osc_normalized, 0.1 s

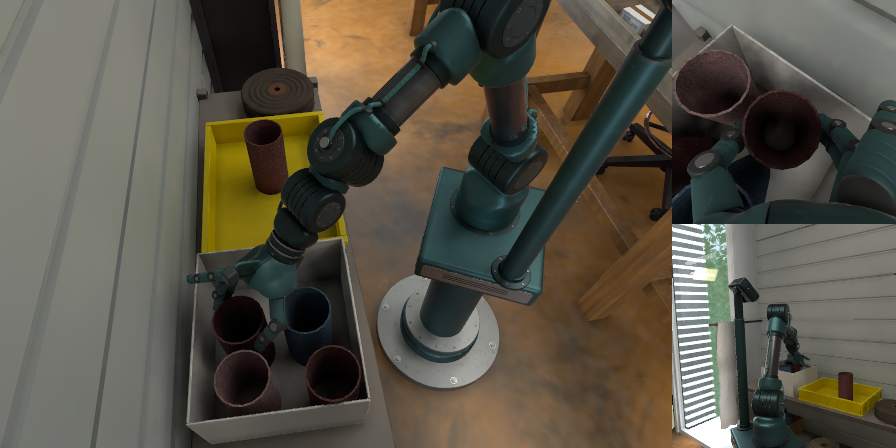R 412 539 157, 34 57 -74, 89 -45 6, 81, tips 0 -53 144, 35 103 129, 12 44 146, -12 47 147, -35 103 129. Camera 167 773 853, 18 -55 -82, -95 -31 0

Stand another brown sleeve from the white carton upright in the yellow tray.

[0.000, 0.000, 0.000, 0.000, 0.000, 0.000, -0.02, 0.000, 0.000, 0.000, 0.000, -0.007, 0.007, 0.000, 0.000, 0.000, 0.000, 0.000, 0.000, 0.000, -0.007, 0.007]
